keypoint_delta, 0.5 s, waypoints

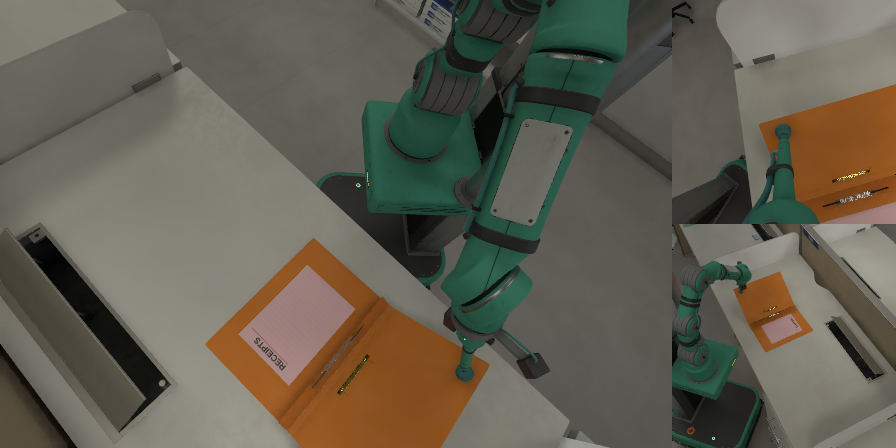R 339 663 -2, 31 89 -34, -75 1 -66, 0. Camera 782, 13 91 40, 99 -15 0

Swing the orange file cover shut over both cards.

R438470557549449454549450454
